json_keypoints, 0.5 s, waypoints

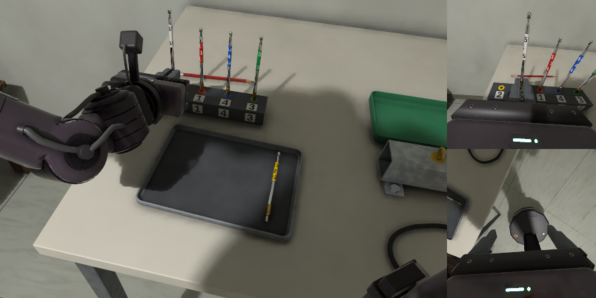R 369 71 185, 0 0 -100, 0 -100 0, 110. L 388 612 73, 58 75 -32, 79 -61 0, 6. Camera 248 114 441, 31 60 -74, 91 -42 3
{"right": {"points": [369.1, 71.7, 305.1, 368.9, 136.4, 185.0, 369.0, 6.5, 185.3]}, "left": {"points": [319.1, 522.2, 111.5, 398.6, 604.4, 72.9, 378.3, 620.0, 72.9]}}

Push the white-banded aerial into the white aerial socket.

{"right": {"points": [369.3, 71.6, 305.0, 369.0, 136.3, 184.8, 369.1, 6.3, 185.2]}, "left": {"points": [324.5, 526.9, 94.2, 402.8, 613.1, 63.6, 386.8, 625.3, 63.6]}}
